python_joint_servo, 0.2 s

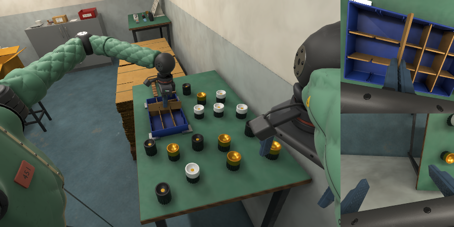R joints 113 67 -94 115 -75 102 -131, 654 -379 319, 0 0 -100, 0 100 0, 110. L joints 96 55 -99 117 96 -90 46, 659 246 101, -13 4 -99, 27 96 0, 2. Torso joints 578. Base. Camera 396 -490 638, 29 74 -61, 89 -44 -12
right.servo_j([1.966, 1.164, -1.633, 2.004, -1.305, 1.774, -2.279])
right.gripper.move(0.110)
left.servo_j([1.675, 0.952, -1.726, 2.043, 1.683, -1.571, 0.811])
left.gripper.move(0.002)
torso.move(0.578)
base.move(0.000, 0.000, 0.000)

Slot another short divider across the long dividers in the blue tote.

left.servo_j([1.661, 0.949, -1.730, 2.039, 1.677, -1.566, 0.810])
left.gripper.move(0.000)
